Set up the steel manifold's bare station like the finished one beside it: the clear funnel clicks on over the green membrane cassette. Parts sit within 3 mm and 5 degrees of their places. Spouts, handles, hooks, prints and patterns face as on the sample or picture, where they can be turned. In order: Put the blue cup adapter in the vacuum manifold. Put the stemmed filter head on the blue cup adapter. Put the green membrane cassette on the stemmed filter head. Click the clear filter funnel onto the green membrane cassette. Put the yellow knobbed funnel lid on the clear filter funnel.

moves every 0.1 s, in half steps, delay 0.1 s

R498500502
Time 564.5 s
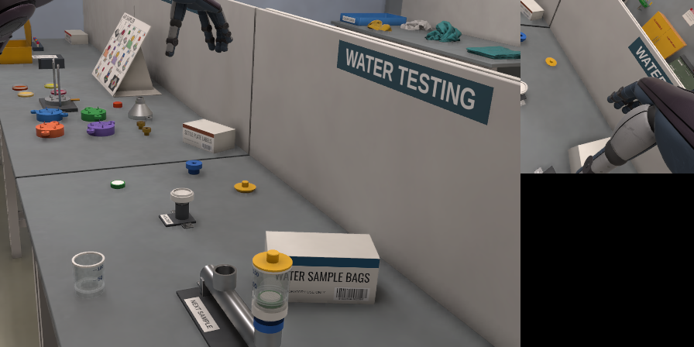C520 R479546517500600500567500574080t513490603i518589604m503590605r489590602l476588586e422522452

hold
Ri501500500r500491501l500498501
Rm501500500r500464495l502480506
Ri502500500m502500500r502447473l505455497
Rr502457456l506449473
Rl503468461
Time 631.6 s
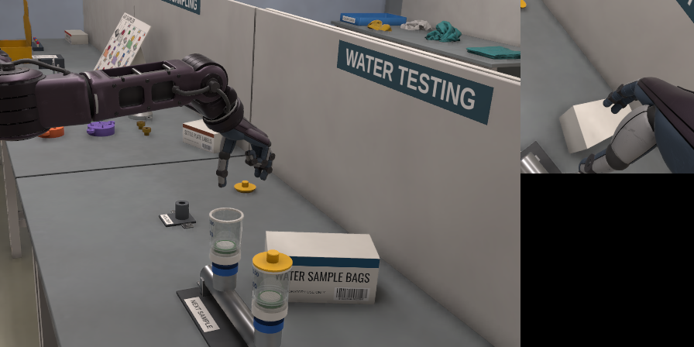C520 R502596502499600499578501562067t513499604i520579605m505579605r491534552l482533549e426557458

R547512632
R541512632502500498500
R535510636r500500501
R529510636
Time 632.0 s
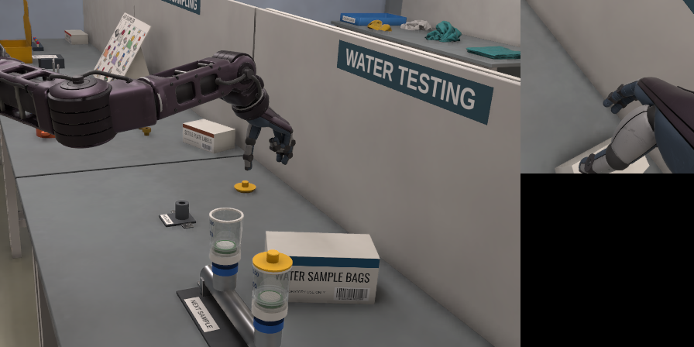C520 R513598532499600500578501562066t513500604i520579605m505579605r491534554l482533550e444562472

R521512638e561514594
R513512638r500499501
R503510638
R495512638
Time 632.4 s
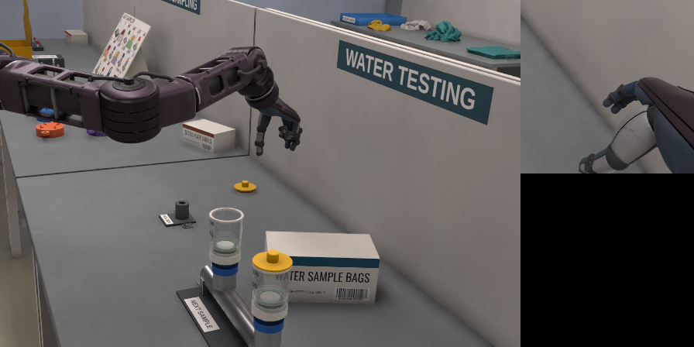C520 R518600558499600500578501562066t513500604i520579605m505579605r491534555l482533550e457566492

R485510636
R475510636e519504602
R465510634e511500600
R459510634e503502602
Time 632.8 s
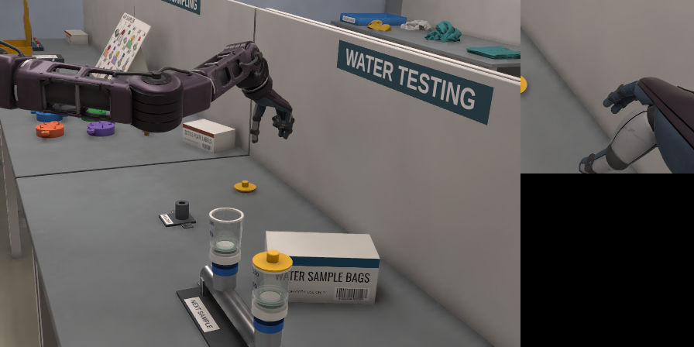C520 R515603590499600500578501562066t513500604i520579605m505579605r491533556l482533550e463568514

R459520628e497506606
R461534622
R467554602502500498500
R471576582
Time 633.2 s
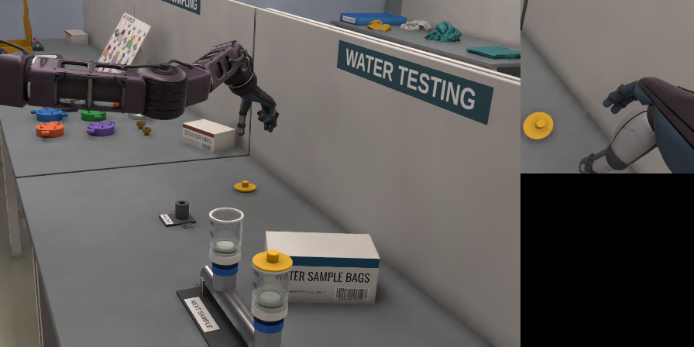C520 R508607613499600500579501562066t513500604i520579605m505579605r491533556l482533550e463569537

R482588556
R488594534
R492586518
R494572508
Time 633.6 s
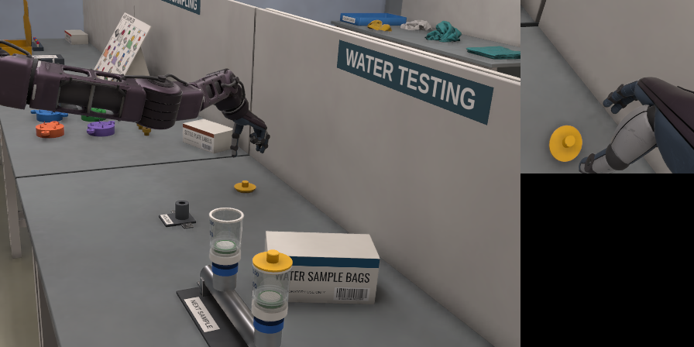C520 R504625627500600500578500562066t513500604i520579605m505579605r491533556l482533550e458578550

R496552504
R496534500
R496516500
hold
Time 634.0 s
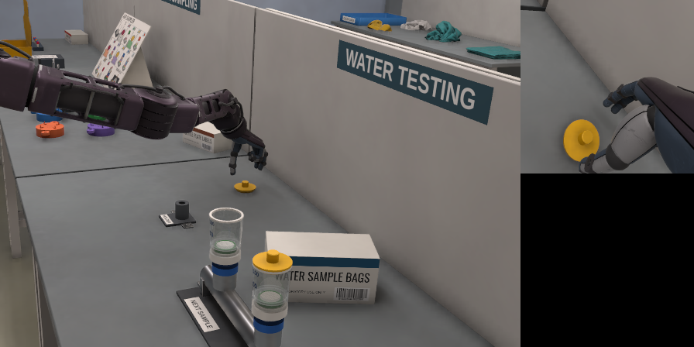C520 R503638628500600500579500562066t513500604i520579605m505579605r491533556l482533550e456584553

hold
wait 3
R496496498
hold
hold
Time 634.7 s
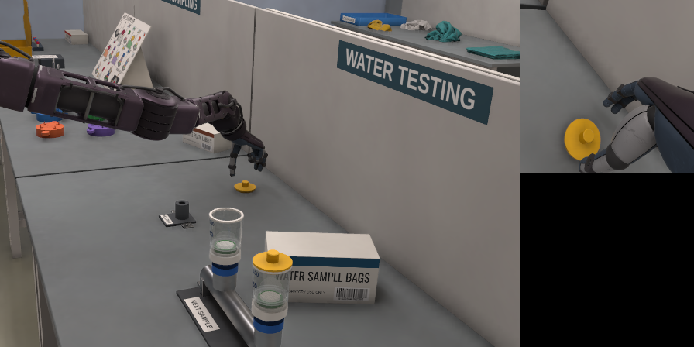C520 R503638628500600500578500562066t513500604i520579605m505579605r491533556l482533550e456584553

hold
R496504500t500506500i500495500m500495500
R496510500
R496516500t500506500i500495500m500495500
R496518500t500505500i500495500m500495500
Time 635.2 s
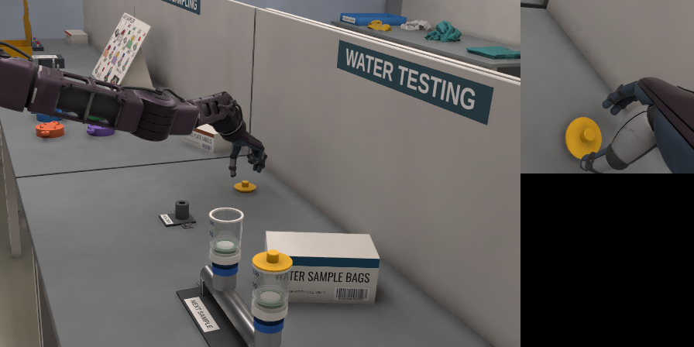C520 R503639628500600500579500562058t513504604i520575605m505575605r491533556l482533550e455585553

R496516500t500505500i500495500m500495500
R496516500t500505500i500495500m500495500
R496514500t500505500i500495500m500495500
R498512500t500504500i500495500m500495500
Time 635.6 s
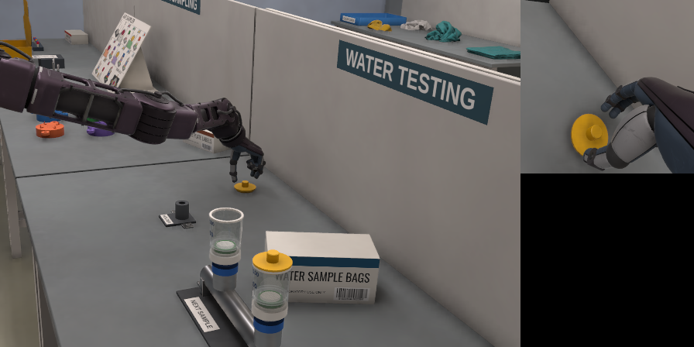C520 R503643628500600500578500562047t513510604i520569605m505569605r491533556l482533550e454587553

R498510500t500504500i500495500m500495500
R496508500t500504500i500495500m500495500
R496506500t500504500i500495500m500495500
Rt500504500i500495500m500495500
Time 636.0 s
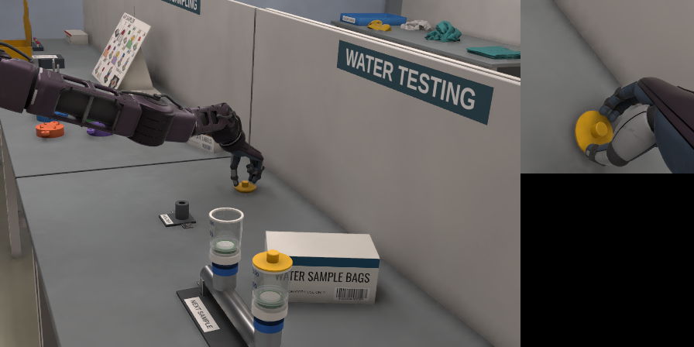C520 R503645628500600500579500562036t513514604i520563605m505563605r491533556l482533550e454588554

Rt500504500i500495500m500495500
Rt500504500i500495500m500495500
R498498500498500500500t500504500i500495500m500495500
Rt500504500i500495500m500495500
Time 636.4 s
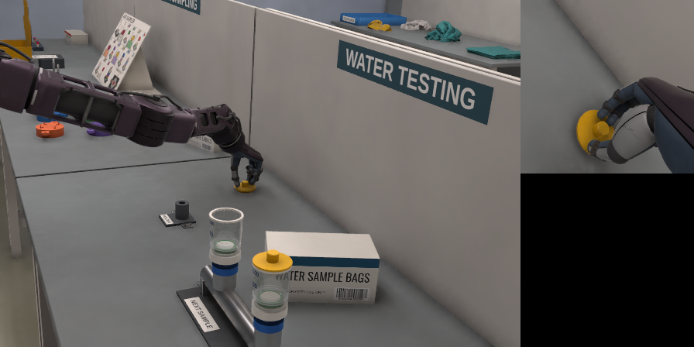C520 R503646628500600500579500562026t513518604i520558605m505558605r491533556l482533550e454588554

Rt500504500i500494500m500495500
Rt500504500i500494500m500495500
Rt500504500i500494500m500495500
Rt500505500i500494500m500495500
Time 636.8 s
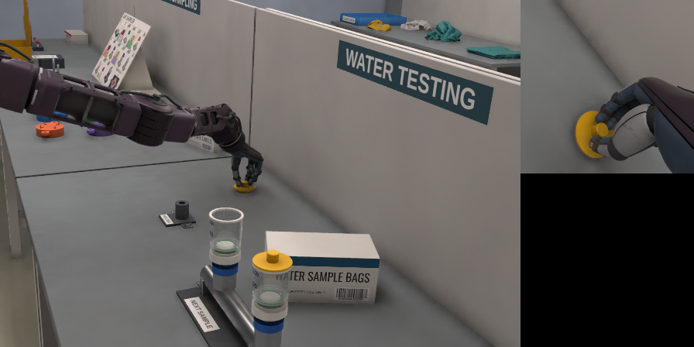C520 R503646628500600499579501562014t513524604i520550606m505551605r491533556l482533550e453588555

Rt500502500i499498500m500499500
Rt500507498i499497498m500498498r500500499
Rt501511497i498496498m500497498r500500497l501500498
Rt501509497i499497498m500497498
